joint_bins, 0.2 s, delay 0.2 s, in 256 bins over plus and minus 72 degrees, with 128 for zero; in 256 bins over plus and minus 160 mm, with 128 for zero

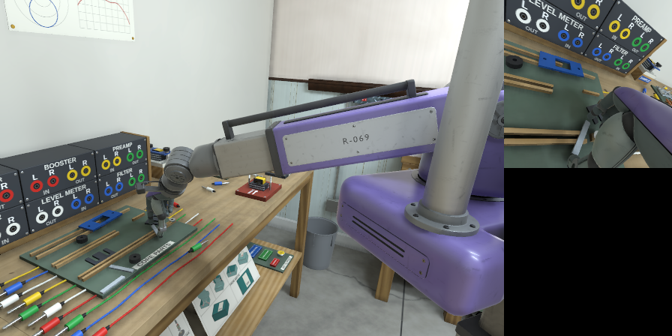R joints -53 73 98 -29 -44 59, 488 495 32, -2 9 -100, 98 20 0, 36, tips 15 9 122, 15 85 122, 7 37 86, -8 32 78, -18 32 70. Torso joints 701. Base. Camera -312 568 466, 87 -37 -32, -38 -92 5

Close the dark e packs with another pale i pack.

128 128 128 128 128 128 95 128 129 128 128 125 128 128 128 128 128 128 128 128 128 128 128 128 128 128
